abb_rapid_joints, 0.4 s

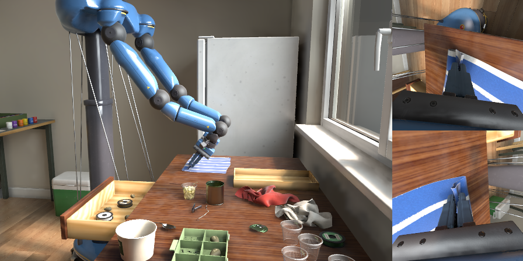R joints -8 28 42 6 -107 -81, 432 -143 781, -61 1 -80, -80 1 61, 8. L joints -14 32 37 9 -104 -77, 434 93 781, -60 0 -80, 80 -1 -60, 2. Torso joints 737. Base. Camera 716 -1664 1215, -17 97 -17, 99 17 0
T_ROB_R: MoveAbsJ [-8.3,28.4,42.1,5.6,-107.4,-81.2], vmax, fine, tool0;
T_ROB_R: g_MoveTo 8.2;
T_ROB_L: MoveAbsJ [-14.2,31.7,36.5,8.7,-104.3,-77.1], vmax, fine, tool0;
T_ROB_L: g_MoveTo 2.3;
Set_torso [737.2];
Set_base [0.0,0.0,0.0];

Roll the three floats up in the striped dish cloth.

T_ROB_R: MoveAbsJ [-8.3,28.7,41.5,5.6,-107.1,-81.2], vmax, fine, tool0;
T_ROB_R: g_MoveTo 8.0;
T_ROB_L: MoveAbsJ [-14.2,31.9,36.2,8.7,-104.2,-77.2], vmax, fine, tool0;
T_ROB_L: g_MoveTo 2.2;
